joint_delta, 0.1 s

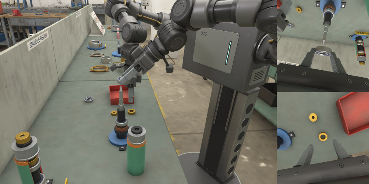R joints 112 21 -116 117 -65 10 38, 462 -155 912, 0 0 -100, -57 -82 0, 58. L joints 118 19 -103 111 -51 -14 145, 583 -3 1084, 55 -45 -71, 63 78 0, 45. Torso joints 679. Base. Camera 909 569 1353, -50 -75 -44, -84 55 2

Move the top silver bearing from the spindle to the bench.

R489505516499484496767500 L491557491589508465500490 B500500500
